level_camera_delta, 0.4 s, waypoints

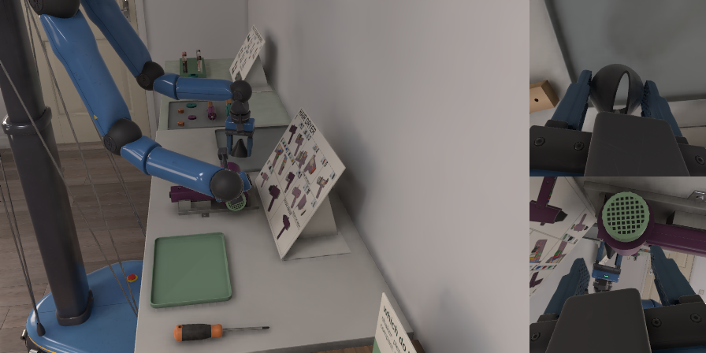R -80 685 1154, 3 53 85, -92 35 -19, 73. L -83 743 1505, -3 100 5, 99 4 -14, 59. Base. Camera 802, 0 49 87, 100 -1 0

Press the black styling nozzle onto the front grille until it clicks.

R500500500500500500500 L482491461439492506490 B500500500
